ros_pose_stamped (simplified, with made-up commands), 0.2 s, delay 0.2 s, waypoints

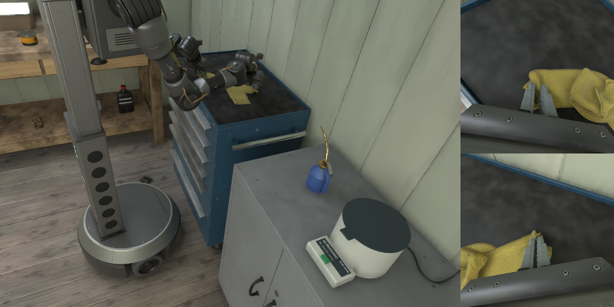R 640 -141 619, 56 24 -79, 48 -87 8, 3. L 476 75 611, 51 26 -82, 45 -89 0, 12. Base. Camera -245 -1199 1343, 46 61 -64, 84 -53 9
right_pose: {position: {x: 0.6404, y: -0.1408, z: 0.6193}, orientation: {x: -0.913, y: -0.250, z: -0.319, w: 0.044}}
right_gripper: {position: 0.0033}
left_pose: {position: {x: 0.4759, y: 0.0753, z: 0.6114}, orientation: {x: -0.928, y: -0.221, z: -0.293, w: 0.068}}
left_gripper: {position: 0.0116}
base: {forward: 0.0000, left: 0.0000, turn_left: 0.000}

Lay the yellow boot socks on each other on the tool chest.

right_pose: {position: {x: 0.6399, y: -0.1411, z: 0.6193}, orientation: {x: -0.913, y: -0.250, z: -0.319, w: 0.045}}
right_gripper: {position: 0.0003}
left_pose: {position: {x: 0.4790, y: 0.0693, z: 0.6092}, orientation: {x: -0.928, y: -0.217, z: -0.295, w: 0.067}}
left_gripper: {position: 0.0056}
base: {forward: 0.0005, left: 0.0000, turn_left: 0.000}
